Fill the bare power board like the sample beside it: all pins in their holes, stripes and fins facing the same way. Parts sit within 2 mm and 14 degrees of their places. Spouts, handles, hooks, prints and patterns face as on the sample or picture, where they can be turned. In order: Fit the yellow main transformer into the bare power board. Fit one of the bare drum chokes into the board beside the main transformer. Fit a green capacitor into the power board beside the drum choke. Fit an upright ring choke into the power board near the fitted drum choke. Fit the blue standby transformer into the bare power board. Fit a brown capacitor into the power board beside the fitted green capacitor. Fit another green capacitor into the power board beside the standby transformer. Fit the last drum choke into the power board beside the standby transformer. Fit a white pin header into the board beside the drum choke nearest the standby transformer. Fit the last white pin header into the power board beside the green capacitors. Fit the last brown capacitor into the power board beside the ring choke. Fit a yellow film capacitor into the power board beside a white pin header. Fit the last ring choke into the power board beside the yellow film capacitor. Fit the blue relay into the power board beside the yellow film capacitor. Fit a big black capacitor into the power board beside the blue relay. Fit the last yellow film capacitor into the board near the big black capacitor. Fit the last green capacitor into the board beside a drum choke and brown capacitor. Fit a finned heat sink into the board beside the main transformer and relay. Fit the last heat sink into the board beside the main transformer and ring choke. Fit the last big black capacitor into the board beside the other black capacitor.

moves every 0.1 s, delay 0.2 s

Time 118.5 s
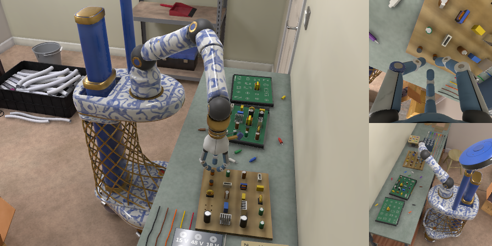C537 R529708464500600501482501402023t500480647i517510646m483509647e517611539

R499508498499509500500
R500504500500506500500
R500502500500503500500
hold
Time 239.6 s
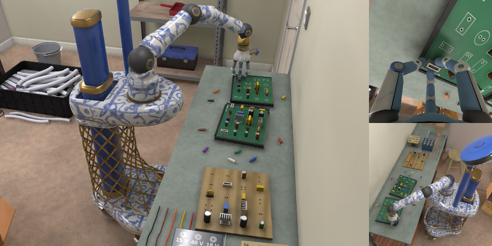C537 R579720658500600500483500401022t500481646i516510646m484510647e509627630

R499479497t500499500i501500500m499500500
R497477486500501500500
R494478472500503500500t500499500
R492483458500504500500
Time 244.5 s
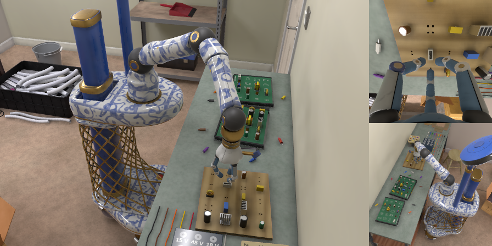C537 R541713459500600500438500422023t500480646i517510646m483510647e518616530

R500512500
R500513500
R500513500
R500512500
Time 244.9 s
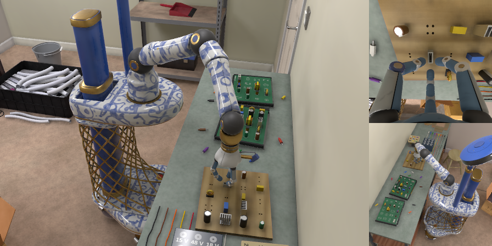C537 R540718459501600500437500422023t500480646i517510646m483510647e518617529

R500510500
R500507500
R500504500
R500502500
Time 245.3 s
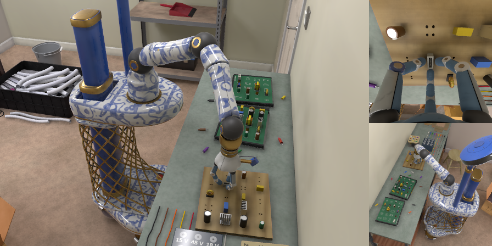C537 R540723459500600499438500422023t500480646i517510646m483510647e519620528

hold
Rt500502500i498499500m503498500
Rt500505500i496498500m505497500
Rm505497500
Rt500505500i496498500m505497499
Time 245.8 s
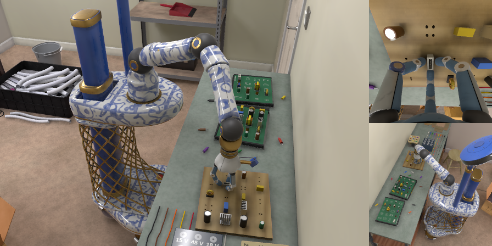C537 R540723459501600499438500422023t500481646i517510646m483509647e519620528

Rt500505500i496498500m505497499
Rt500501499i499499499m502499499
Rt500503498i495497497m506497497
Rt500506496i491495494m510495494
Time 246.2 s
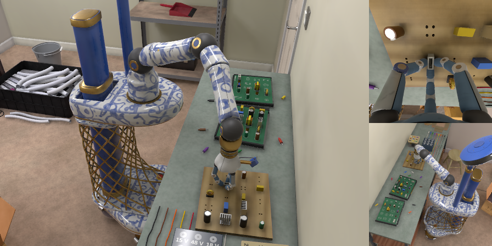C537 R540723459501600499438500422013t500486647i513508647m488507647e519620528

Rt500507497i490495495
Rt500507497i491495496m509495495
hold
hold
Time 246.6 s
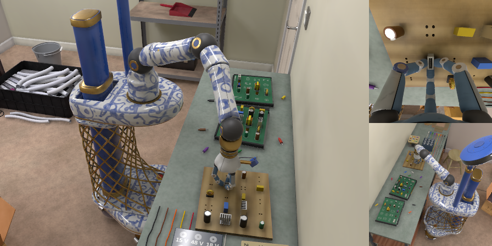C537 R540723459501600499437500422011t500486646i512507646m490506646e519620528

R500497500
R500494500
R500490500
R500486500
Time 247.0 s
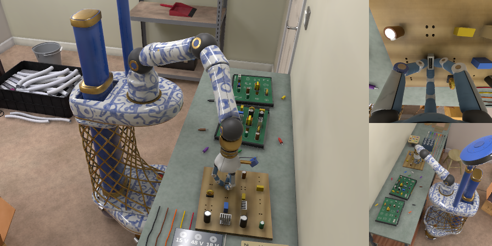C537 R540723459501600499438500422011t500486646i512507646m490506646e519620528

R500479500
R501473503
R503473516
R506477532
